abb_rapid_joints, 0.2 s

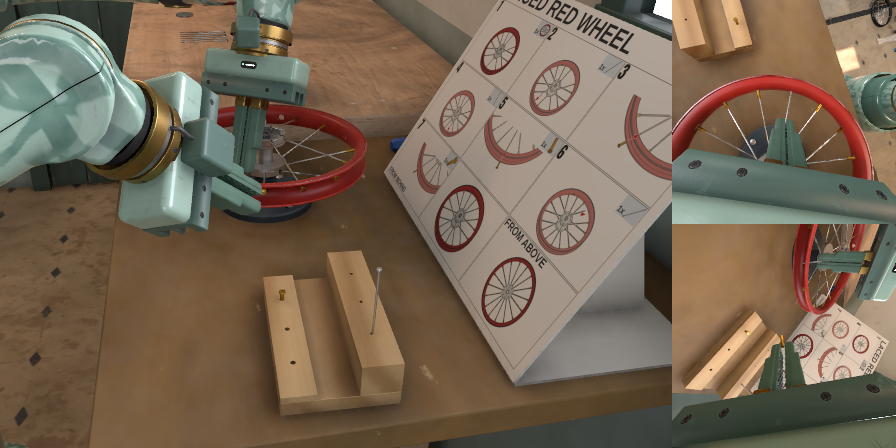R joints 85 28 -60 94 -121 73 35, 612 -6 133, 32 69 -65, -18 72 67, 5. L joints 95 46 -75 96 -107 98 105, 543 167 80, -2 -42 -91, -100 6 0, 0. Torso joints 223. Base. Camera 806 -490 406, -19 84 -50, 97 24 3
T_ROB_R: MoveAbsJ [84.7,28.2,-60.0,94.2,-120.7,73.0,35.2], vmax, fine, tool0;
T_ROB_R: g_MoveTo 5.4;
T_ROB_L: MoveAbsJ [95.4,46.4,-75.5,96.0,-107.0,97.8,105.0], vmax, fine, tool0;
T_ROB_L: g_MoveTo 0.3;
Set_torso [222.8];
Set_base [0.0,0.0,0.0];

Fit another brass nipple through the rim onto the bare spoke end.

T_ROB_R: MoveAbsJ [83.2,26.7,-57.8,95.2,-121.0,75.8,49.7], vmax, fine, tool0;
T_ROB_R: g_MoveTo 0.0;
T_ROB_L: g_MoveTo 0.0;
Set_base [0.0,-0.1,0.0];
